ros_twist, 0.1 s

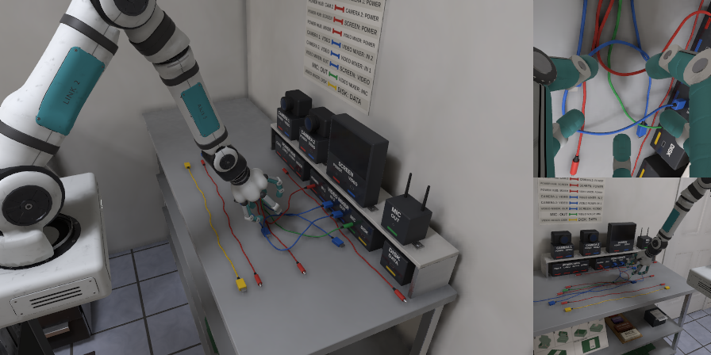R 580 192 105, 53 16 -83, 71 -61 34, 72, tips 0 -44 147, 42 -14 147, 26 36 147, -26 35 147, -42 -14 146. Base. Camera 231 -630 755, 33 78 -53, 92 -39 0

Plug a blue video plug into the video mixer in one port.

twist: {linear: {x: -0.036, y: 0.016, z: -0.009}, angular: {x: -0.68, y: 0.23, z: 1.12}}
gripper: {position: 0.072}
thumb: {thumb_x: 0.000, thumb_y: 0.000, thumb_z: 0.000}
index: {index_x: 0.000, index_y: 0.000, index_z: 0.000}
middle: {middle_x: 0.000, middle_y: 0.000, middle_z: 0.000}
ring: {ring_x: 0.000, ring_y: 0.000, ring_z: 0.000}
little: {little_x: 0.000, little_y: 0.000, little_z: 0.000}
cmd_vel: {linear: {x: 0.000, y: 0.000}, angular: {z: 0.00}}
